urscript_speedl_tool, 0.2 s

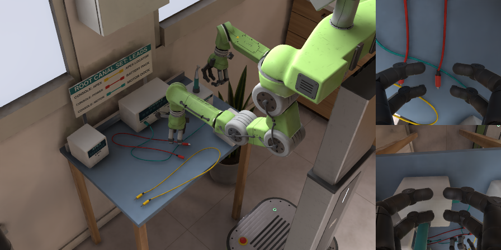R 119 1335 1526, -19 97 -18, 68 0 -73, 12, tips 18 -14 131, 18 14 131, -18 14 131, -18 -14 130. L -37 1401 1253, 0 100 0, 16 0 99, 35, tips 18 26 131, 18 -25 131, -18 -25 131, -18 25 131. Base. Camera 1445, 0 73 69, 100 0 0

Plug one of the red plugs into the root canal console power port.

speedl(in_tool([0.000, 0.000, 0.000, 0.00, 0.00, 0.00]), a=5) # right
rq_move(230) # right
set_thumb([0.000, 0.000, 0.000]) # right
set_index([0.000, 0.000, 0.000]) # right
set_middle([0.000, 0.000, 0.000]) # right
set_ring([0.000, 0.000, 0.000]) # right
speedl(in_tool([-0.022, 0.000, 0.058, 0.00, 0.00, -0.09]), a=5) # left
rq_move(205) # left
set_thumb([0.000, -0.036, 0.001]) # left
set_index([0.000, 0.027, -0.002]) # left
set_middle([0.000, 0.027, -0.001]) # left
set_ring([0.000, -0.030, -0.003]) # left
set_base([0.000, 0.000, 0.00])
